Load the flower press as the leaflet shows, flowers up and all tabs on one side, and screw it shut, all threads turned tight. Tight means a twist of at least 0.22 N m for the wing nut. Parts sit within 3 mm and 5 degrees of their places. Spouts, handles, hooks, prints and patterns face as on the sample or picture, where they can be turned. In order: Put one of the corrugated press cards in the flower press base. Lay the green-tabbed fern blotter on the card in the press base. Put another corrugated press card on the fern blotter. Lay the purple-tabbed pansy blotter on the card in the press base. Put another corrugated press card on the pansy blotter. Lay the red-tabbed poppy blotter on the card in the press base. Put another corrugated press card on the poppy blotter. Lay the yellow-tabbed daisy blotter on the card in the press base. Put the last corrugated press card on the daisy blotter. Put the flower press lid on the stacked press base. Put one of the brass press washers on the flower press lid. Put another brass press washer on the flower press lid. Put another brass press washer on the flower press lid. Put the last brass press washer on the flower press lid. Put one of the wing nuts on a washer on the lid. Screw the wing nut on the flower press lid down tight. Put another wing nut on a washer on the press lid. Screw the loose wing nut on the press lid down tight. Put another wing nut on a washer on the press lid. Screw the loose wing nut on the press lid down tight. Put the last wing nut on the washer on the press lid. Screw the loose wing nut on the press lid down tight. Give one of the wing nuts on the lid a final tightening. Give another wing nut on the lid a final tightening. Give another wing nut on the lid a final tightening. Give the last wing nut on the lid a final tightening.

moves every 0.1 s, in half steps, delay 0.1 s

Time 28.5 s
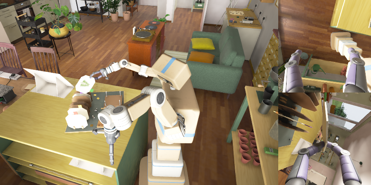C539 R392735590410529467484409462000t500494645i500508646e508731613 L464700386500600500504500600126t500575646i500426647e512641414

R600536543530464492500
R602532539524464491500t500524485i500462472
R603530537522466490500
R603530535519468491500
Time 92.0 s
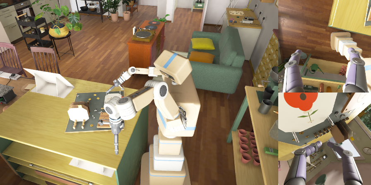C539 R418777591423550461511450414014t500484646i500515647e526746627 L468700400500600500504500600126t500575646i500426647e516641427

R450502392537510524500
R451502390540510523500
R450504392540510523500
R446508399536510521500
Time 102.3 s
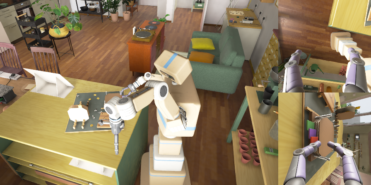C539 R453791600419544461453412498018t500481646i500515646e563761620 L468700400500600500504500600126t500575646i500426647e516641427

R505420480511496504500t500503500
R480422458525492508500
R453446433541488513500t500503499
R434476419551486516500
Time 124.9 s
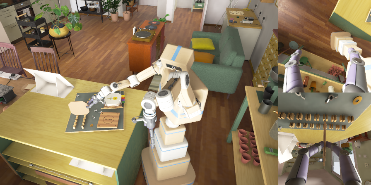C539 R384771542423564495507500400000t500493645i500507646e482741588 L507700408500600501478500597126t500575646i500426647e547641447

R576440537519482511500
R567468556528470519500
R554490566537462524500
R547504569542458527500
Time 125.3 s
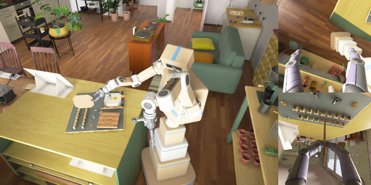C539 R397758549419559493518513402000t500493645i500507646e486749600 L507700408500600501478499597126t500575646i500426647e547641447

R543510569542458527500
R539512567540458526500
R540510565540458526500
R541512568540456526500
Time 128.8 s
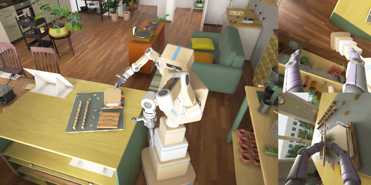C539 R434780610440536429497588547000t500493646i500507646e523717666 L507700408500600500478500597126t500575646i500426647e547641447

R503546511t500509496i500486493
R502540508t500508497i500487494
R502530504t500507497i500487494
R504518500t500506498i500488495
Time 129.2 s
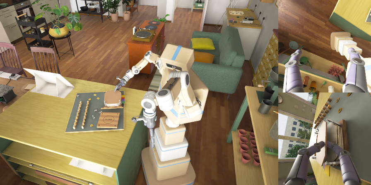C539 R434789612440536429497588547000t500493646i500508647e522724664 L507700408500600500478500597126t500575646i500426647e547641447

hold
Rt500505498i500488495
hold
R501496498t500504499i500491496
Rt500501500i500497499
Rt500499500i500501500
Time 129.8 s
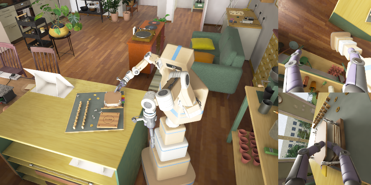C539 R434791612440536429497588547000t500492646i500509647e521726664 L507700408500600500478500597126t500575646i500426647e547641447

Rt500497500i500503500
Rt500495500i500505500
Rt500482499i500516498
Rt500485499i500517498
Rt500490500i500518499
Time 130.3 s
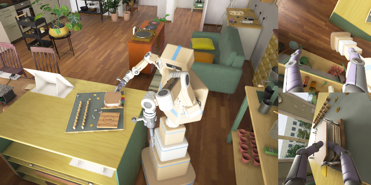C539 R434791612440536429497588547011t500486646i500513647e521726664 L507700408500600500478500597126t500575646i500426647e547641447

Ri500516500
Ri500515501
R504502500i500514502
R505502507i500514503
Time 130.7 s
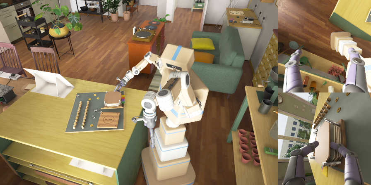C539 R434790612439536429497588547029t500476646i500521643e521726664 L507700408500600500478500597126t500575646i500426647e547641447

R504502516i500515504
R502500524
R503494527i500514504
R501464526i500501502
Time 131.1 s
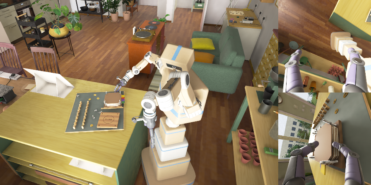C539 R434790615440536429497588547041t500476646i500533647e521726664 L507700408500600500478500597126t500575646i500426647e547641447

R502434524i500491500
R504406514i500489499
R506398497499502497500
R514418460500508493500i500496499
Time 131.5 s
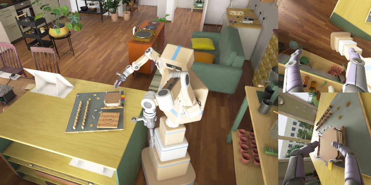C539 R434777620439536429497588547035t500476646i500527647e523716666 L507700408500600500478500597126t500575646i500426647e547641447

R522452423500516488500
R529486399500518484500
R531506391501520482500i500499500
R532516389501520482500
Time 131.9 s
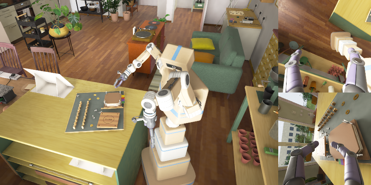C539 R438769604436542436511588547033t500476646i500525647e525705668 L507700408500600500477500597126t500575646i500426647e547641447

R532518394501520482500
R531518391501520482500
R532518389501520482500
R530520393501520482500
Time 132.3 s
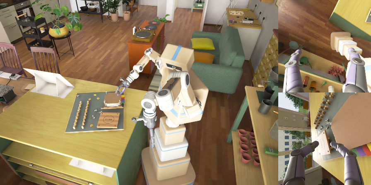C539 R444774582433551446529585545032t500476646i500524647e521717666 L507700408500600500478500597126t500575646i500426647e547641447

R529520394501520482500
R530518393502520480500
R530518393502520480500e392568379
R525516406502518485500
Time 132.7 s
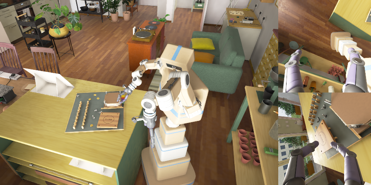C539 R450778559434560456546580539032t500476646i500524647e509739652 L507700408500600500478500597126t500575646i500426647e547641447

R523516421503516488500
R520518426503514488500e388468346
R506534430503514488500e411448367
R497554433504514489500e450470399
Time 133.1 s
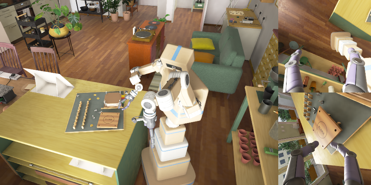C539 R454782542435565462556576534032t500476646i500524647e487742623 L507700408500600500478500597126t500575646i500426647e547641447

R492560454503510490500e489500456
R491550476
R493528496
R498508503
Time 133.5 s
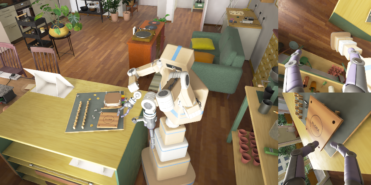C539 R452793533436569468561572533032t500476646i500524647e482739611 L507700408500600500477500597126t500575646i500426647e547641447

R502498504498500499500
R503498502
hold
hold
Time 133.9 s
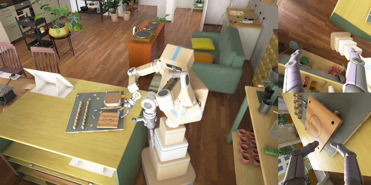C539 R452794534436569467562572532032t500476646i500524647e482739613 L507700408500600500478500597126t500575646i500426647e547641447

hold
hold
R502496504
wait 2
R503498502
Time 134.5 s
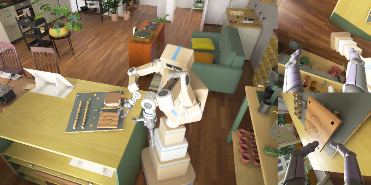C539 R452794534436570467562572532032t500476646i500524647e482739613 L507700408500600500478500597126t500575646i500426647e547641447

hold
hold
R500512500
R497528498
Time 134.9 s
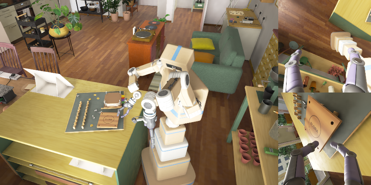C539 R452794534436570467562572532032t500476646i500524647e482739613 L507700408500600500478500597126t500575646i500426647e547641447

R496534500
R494532499
R487518495
R481504489
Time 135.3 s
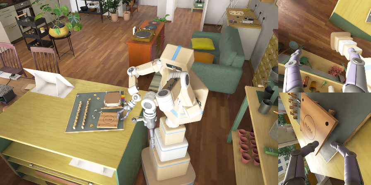C539 R451801533436570467562572532030t500476646i500522646e481737614 L507700408500600500478500597126t500575646i500426647e547641447

R473500487
R470500485i500503501
R471500486
R475500488i500504501
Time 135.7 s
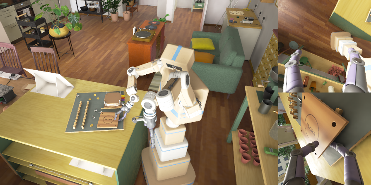C539 R445801530437570467562571532030t500476646i500522646e480736611 L507700408500600500478500597126t500575646i500426647e547641447

hold
R495500497i500505501
R498500499
hold
Rt500505500i500498501
Ri500496501
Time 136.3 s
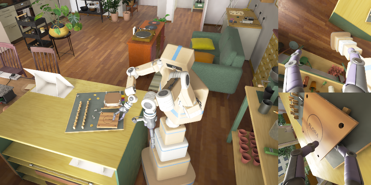C539 R443801529437570467562571532032t500476646i500524646e480736609 L507700408500600500478500597126t500575646i500426647e547641447

Rt500506500i500496500
R500500500t500506500i500501500
Rt500505500i500501500
Rt500505500
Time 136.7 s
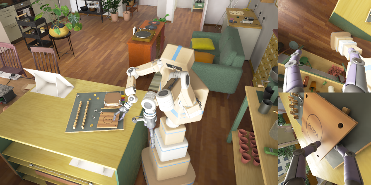C539 R443801529437570467562571532023t500482646i500522647e480736609 L507700408500600500478500597126t500575646i500426647e547641447

Rt500501500i500499500
Rt500506497i500491497
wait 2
Rt500504499i500491498
hold
R498498499497500501500
R496484500490502501500
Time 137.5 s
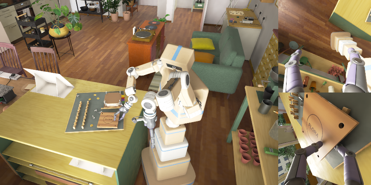C539 R443801529436570467562571532018t500487645i500521646e480736609 L507700408500600500478500597126t500575646i500426647e547641447

R493468500484506504500
R487452502478508506500
R485446503476508505500
R477442503475508506500i500485496
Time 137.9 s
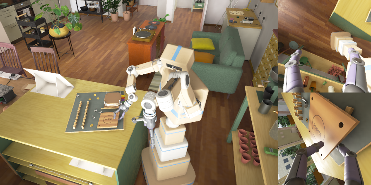C539 R442796529435565462562575522021t500490644i500528648e480734613 L507700408500600500477500597126t500575646i500426647e547641447

R477446503476508505500t500502500i500489497
R485460503484506504500t500504499i500492498
R495480501492502502500t500505498i500492497
Rt500507497i500490497
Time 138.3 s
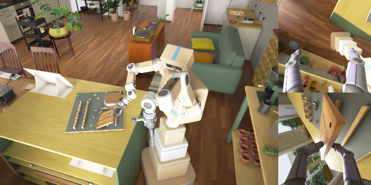C539 R437787529431558457561579509009t500491645i500516645e480731618 L507700408500600500477500597126t500575646i500426647e547641447

Rt500507497i500489496
Rt500508497i500488496
Rt500508496i500486495
Rt500509496i500485495
Rt500510496i500483494
Rt500511495i500482493
Rt500512494i500481492
Rt500513493i500479491
hold
Rt500514493i500477490
Rt500515493i500476489
Rt500516492i500475488
hold
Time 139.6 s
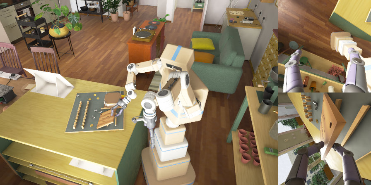C539 R437787529431558457561579508006t500493644i500516646e480731619 L507700408500600500478500597126t500575646i500426647e547641447

R499498502
hold
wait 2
R496480502493502500500
R491462504487506502500
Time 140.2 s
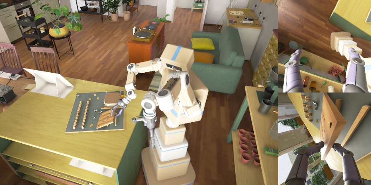C539 R437787529431558457561579508006t500493644i500516646e480731619 L507700408500600500478500597126t500575646i500426647e547641447

R488444505485506503500
R490434506487504502500
R494420503490502501500
R497414510t500518490i500477490
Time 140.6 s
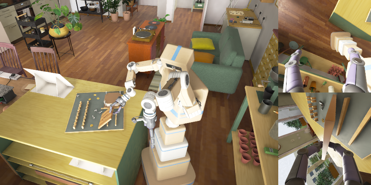C539 R435777530429553454560580499006t500492645i500514645e480729622 L507700408500600500478500597126t500575646i500426647e547641447

R499424537499500502500
R501436570501498503500
R500454595501496503500
R500462607501496503500
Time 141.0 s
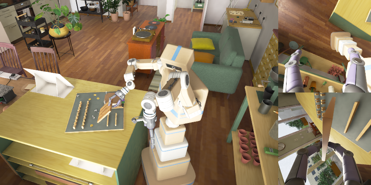C539 R434763536429552453560580498006t500491645i500514644e481722629 L507700408500600501478499597126t500575646i500426647e547641447

R501468609501496503500
R501468609501496503500
R502468608499494502500
R501468605t500519489i500478491
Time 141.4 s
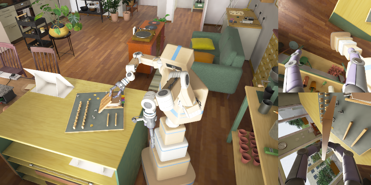C539 R433756558430551451559581500006t500491645i500514644e495716649 L507700408500600500478500597126t500575646i500426647e547641447

R503470606501496503500
R501470605501496503500
R500476602501496503500
R498484594501496503500
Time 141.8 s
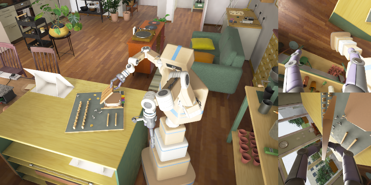C539 R434751581431550448558581502006t500492645i500514645e514710663 L507700408500600500478500597126t500575646i500426647e547641447

R497506568
R497524537499498502500
R498522511
hold
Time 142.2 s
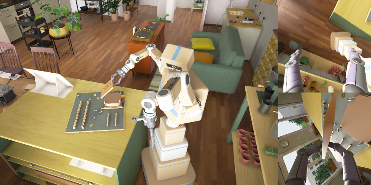C539 R433752595432550447557582503006t500492645i500514645e524707667 L507700408500600500478500597126t500575646i500426647e547641447

hold
hold
hold
hold
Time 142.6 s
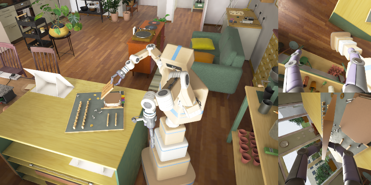C539 R432753595432550447557582503006t500492645i500514645e524707667 L507700408500600500478500597126t500575646i500426647e547641447

R502494497
R503494495
hold
Rt500520488i500479492
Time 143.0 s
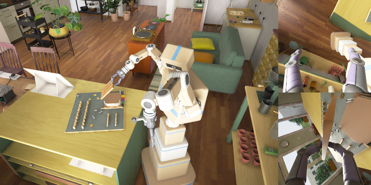C539 R432753595432550447557582503006t500492645i500514645e524707667 L507700408500600500478500597126t500575646i500426647e547641447

hold
hold
R505506499502500501500
R510516499504502500500
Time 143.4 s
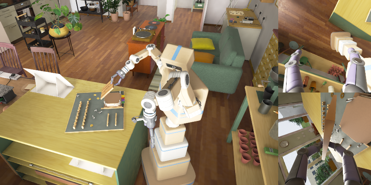C539 R432753595432550447557582503006t500492645i500515645e524707667 L507700408500600500478500597126t500575646i500426647e547641447

R511522497504502500500
R511522497503502502500
R508522498503500502500i500477491
R507524500
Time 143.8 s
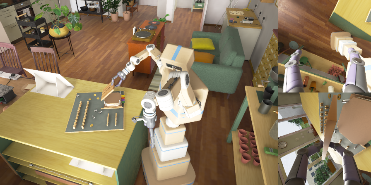C539 R434758595431551449557582504006t500493645i500515645e523708667 L507700408500600500478500597126t500575646i500426647e547641447

R507524500
R512528500
R522530499
R531532499
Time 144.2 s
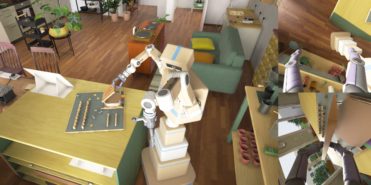C539 R435764595431552449557582505006t500493645i500516646e523709667 L507700408500600500478500597126t500575646i500426647e547641447

R532534500
R532538500
R528538500t500517490i500474489
R523534500
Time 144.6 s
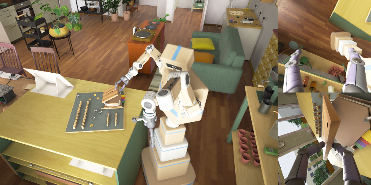C539 R441772595431551449557582505006t500495644i500517647e524709667 L507700408500600500478500597126t500575646i500426647e547641447

R514520499
Rt500515492i500472487
hold
R503496499
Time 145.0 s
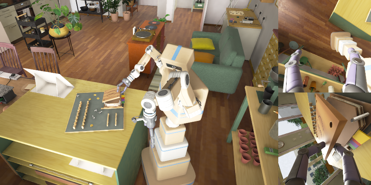C539 R443777595431551449557582505006t500496643i500518647e524711667 L507700408500600500478500597126t500575646i500426647e547641447

hold
R503496502500498500500
R505496503
R505496503500498500500
Rt500513492i500471486
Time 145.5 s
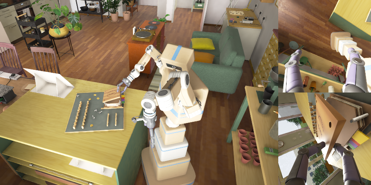C539 R444777596431551448557582506006t500496643i500518647e524710667 L507700408500600500478500597126t500575646i500426647e547641447

hold
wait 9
R503500499t500509495i500477489
R504504500t500506497i500481492
R504506500t500505498i500484493
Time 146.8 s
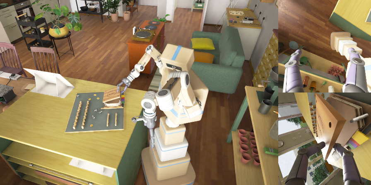C539 R444777596432551448557582506006t500495643i500518647e524710667 L507700408500600500478500597126t500575646i500426647e547641447

R505508499t500504499i500486495
R505510499t500503499i500488495
R505510499t500503499i500489496
R505510499t500503499i500490496
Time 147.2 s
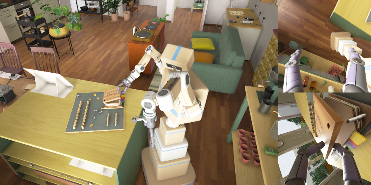C539 R444779596432551448557582506008t500494644i500517647e524711667 L507700408500600500478500597126t500575646i500426647e547641447

R504508498t500502499
R504508498i500490496
R504508498i500490496
R504510498t500502500
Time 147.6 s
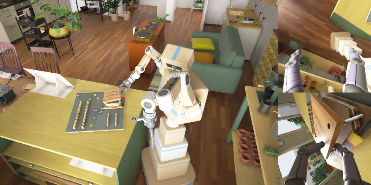C539 R445782596432551448557582506008t500493644i500518647e523712667 L507700408500600500478500597126t500575646i500426647e547641447

R503510499
R503510499
R503508499i500491496
R503508499
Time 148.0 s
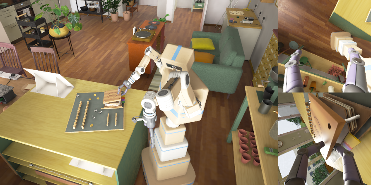C539 R445784596432551448557582506009t500492645i500518647e522714666 L507700408500600500478500597126t500575646i500426647e547641447

R503508499
R504510498
R504510498
R504508500
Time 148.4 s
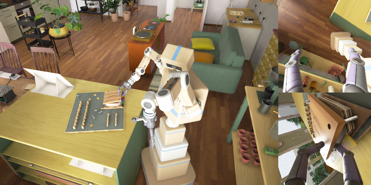C539 R445787596432551448557582506009t500493645i500518647e521715666 L507700408500600500478500597126t500575646i500426647e547641447

R504504500501500498500
hold
hold
R503498499500500500500t500502499i500492497
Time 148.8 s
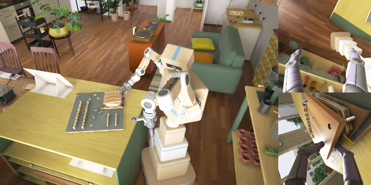C539 R445788596432552448557582506010t500492645i500518647e521716666 L507700408500600500478500597126t500575646i500426647e547641447

Rt500501500i500497499
Rt500499500i500501500
Rt500497500i500503500
Rt500495500i500505500
Rt500488500i500508499
Rt500487501i500509500
